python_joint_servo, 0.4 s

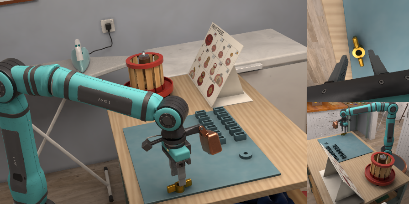R joints 25 -1 104 0 76 -40, 592 -243 62, 0 0 -100, -26 96 0, 48. Base. Camera 486 -1265 820, 5 90 -43, 99 -11 -11
arm.servo_j([0.430, -0.012, 1.823, 0.004, 1.327, -0.698])
arm.gripper.move(0.048)
base.move(0.000, 0.000, 0.000)

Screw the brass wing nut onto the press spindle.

arm.servo_j([0.426, -0.013, 1.826, 0.002, 1.324, -0.693])
